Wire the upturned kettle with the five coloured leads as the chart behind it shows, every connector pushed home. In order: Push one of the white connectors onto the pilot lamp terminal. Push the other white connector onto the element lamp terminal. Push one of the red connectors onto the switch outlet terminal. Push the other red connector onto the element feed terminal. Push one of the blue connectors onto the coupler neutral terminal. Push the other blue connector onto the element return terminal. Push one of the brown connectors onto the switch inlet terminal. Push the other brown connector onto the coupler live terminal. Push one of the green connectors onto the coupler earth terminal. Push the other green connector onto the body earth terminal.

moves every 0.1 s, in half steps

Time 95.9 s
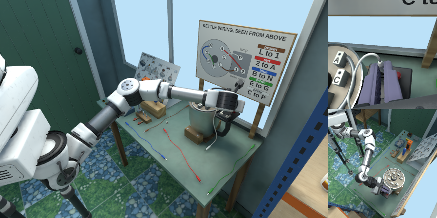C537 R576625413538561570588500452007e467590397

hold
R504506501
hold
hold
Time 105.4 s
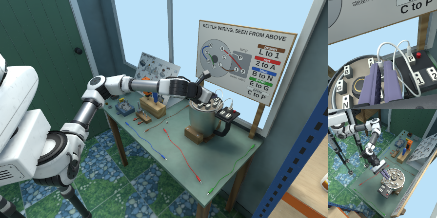C537 R557611418574546549555500416007e428595417

R531518553514510478500
R525528533509506484500
R520530520
R511520508
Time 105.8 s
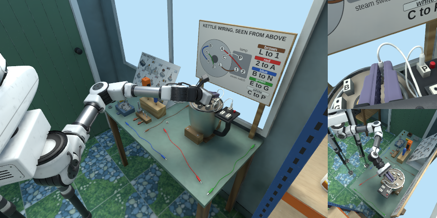C537 R562617425580537548552500414007e427604419

R503508502501500498500
hold
R500500500500500500500
hold
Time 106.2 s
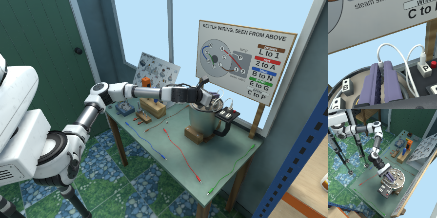C537 R562617425580536548552500414007e427605419

hold
hold
R498504499501500498500
R500508497502500497500
R500510497502500497500
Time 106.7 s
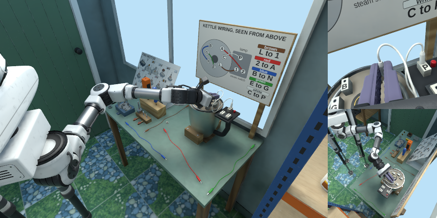C537 R562618425580535549552500414007e427606419

R500510497502500497500
R498510499
R499510502
R499510502
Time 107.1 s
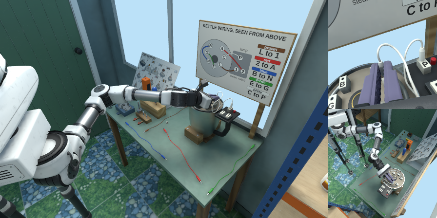C537 R562620424581533549552500414007e427607419

R500510500
R500508500
R500510500
R500512500
